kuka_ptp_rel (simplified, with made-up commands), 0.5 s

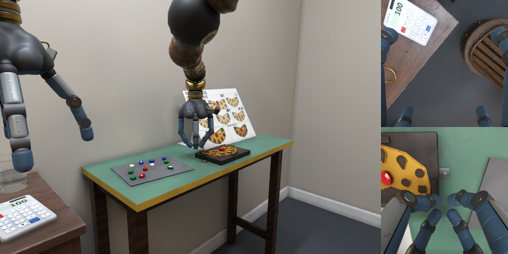R joints -29 51 88 72 -52 -80 -95, 719 -372 67, 0 -1 -100, 64 76 -1, 22, tips 0 -21 179, 21 0 179, 0 21 179, -21 0 179. L joints 72 50 -105 130 50 -105 148, 469 220 223, 0 0 -100, 0 -100 0, 195, tips 0 110 179, 110 0 179, 0 -110 179, -110 0 179. Torso joints 526. Camera -4 240 323, 76 -62 -20, -63 -78 0

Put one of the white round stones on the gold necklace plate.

R: PTP_REL {A1 -6.30, A2 1.70, A3 -0.53, A4 -5.34, A5 -2.42, A6 2.20, A7 11.31}
R: GRIP(21.3)
